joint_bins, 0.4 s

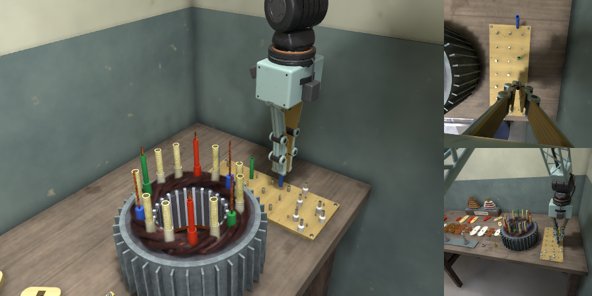R joints 22 49 95 0 35 -17, 799 -315 87, 0 0 -100, -9 -100 0, 8. Torso joints 166. Camera 467 335 565, 52 -67 -52, -79 -61 -1

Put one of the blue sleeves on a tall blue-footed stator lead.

123 109 126 128 149 133 9 128
